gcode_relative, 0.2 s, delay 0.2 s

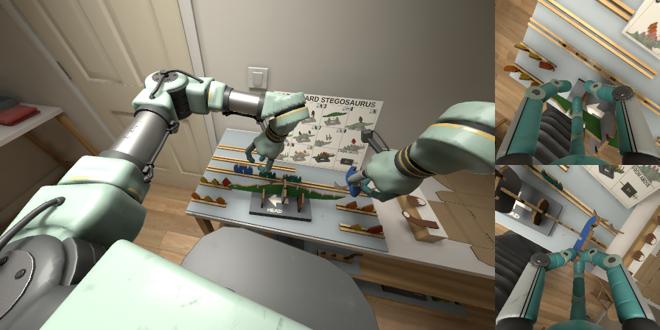R 436 -167 226, 33 7 -94, 23 -97 0, 2, tips 0 -10 146, 6 6 144, -5 6 143. L 483 130 158, 10 30 -95, 95 -33 -1, 23, tips 0 20 146, 17 -10 146, -17 -10 146. Base. Camera 100 26 587, 62 23 -75, 35 -94 0

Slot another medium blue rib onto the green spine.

T1 G91 G1 X-6.9 Y43.2 Z-4.9 A1.2 B-0.2 C0.0 S15.0
T2 G91 G1 X11.1 Y13.0 Z-18.5 A0.5 B-0.2 C8.1 S23.5
